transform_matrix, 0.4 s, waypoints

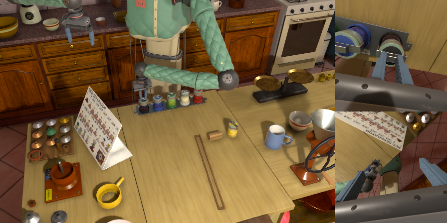R 611 -192 578, 0 0 -100, 0 -100 0, 110. L 390 24 106, 0 0 -100, 53 -85 0, 19. Base. Camera 1821 592 1297, -73 -21 -65, -27 96 0
right matrix: 1.000 -0.001 -0.001 0.611 -0.001 -1.000 -0.001 -0.192 -0.001 0.001 -1.000 0.578; gripper: 0.110
left matrix: 0.850 0.527 0.005 0.390 0.527 -0.850 -0.001 0.024 0.004 0.003 -1.000 0.106; gripper: 0.019
base: 0.000 0.000 0.000

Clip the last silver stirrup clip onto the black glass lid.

right matrix: 1.000 0.000 -0.001 0.615 0.000 -1.000 -0.001 -0.192 -0.001 0.001 -1.000 0.577
left matrix: 0.849 0.528 0.001 0.391 0.528 -0.849 0.000 0.025 0.001 0.000 -1.000 0.113; gripper: 0.000
base: 0.000 0.000 -0.001
